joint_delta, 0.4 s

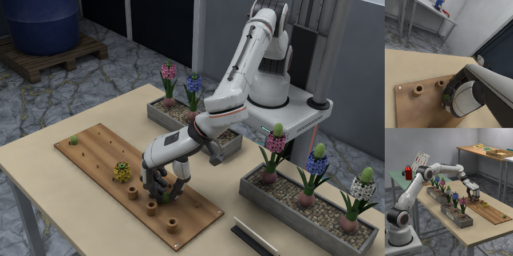R joints -28 42 63 -62 81 63, 760 237 36, -1 -1 -100, 70 -71 0, 12, tips 21 48 176, 30 84 178, 5 79 178, -18 76 173, -39 79 155. Torso joints 339. Base. Camera 1207 818 764, -55 -60 -58, -75 66 3

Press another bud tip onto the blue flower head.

R500496495499509491488t501513497i499491498m500495498r500500500l500500500 B500500500
